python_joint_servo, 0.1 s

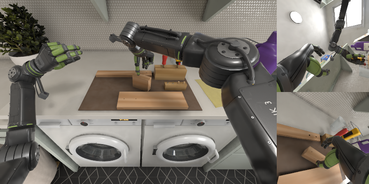R joints 108 -1 -104 53 76 -86 82, 640 -17 127, 0 -3 -100, 87 -48 1, 57, tips 15 11 124, 24 83 125, 7 83 126, -10 40 66, -21 39 60. L joints 44 30 6 79 132 -79 -111, 542 240 249, 64 -77 1, 59 48 -65, 60, tips 15 -9 125, 24 -84 126, 6 -84 125, -10 -41 66, -21 -39 60. Torso joints 460. Base. Head 0 41. Camera 109 2 439, 75 0 -66, 0 -100 0
right.servo_j([1.890, -0.019, -1.817, 0.924, 1.318, -1.493, 1.427])
right.gripper.move(0.057)
right.move_thumb(0.015, 0.011, 0.124)
right.move_index(0.024, 0.083, 0.125)
right.move_middle(0.007, 0.083, 0.126)
right.move_ring(-0.010, 0.040, 0.066)
right.move_little(-0.021, 0.039, 0.060)
left.servo_j([0.761, 0.524, 0.104, 1.375, 2.309, -1.377, -1.944])
left.gripper.move(0.060)
left.move_thumb(0.015, -0.009, 0.125)
left.move_index(0.024, -0.084, 0.126)
left.move_middle(0.006, -0.084, 0.125)
left.move_ring(-0.010, -0.041, 0.066)
left.move_little(-0.021, -0.039, 0.060)
torso.move(0.460)
base.move(0.000, 0.000, 0.000)
head.move(-0.001, 0.719)

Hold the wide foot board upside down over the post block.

right.gripper.move(0.056)
right.move_thumb(0.015, 0.011, 0.125)
left.gripper.move(0.072)
left.move_thumb(0.015, 0.000, 0.125)
left.move_index(0.023, -0.095, 0.126)
left.move_middle(0.006, -0.092, 0.126)
left.move_ring(-0.010, -0.041, 0.081)
left.move_little(-0.021, -0.037, 0.066)
head.move(-0.004, 0.719)
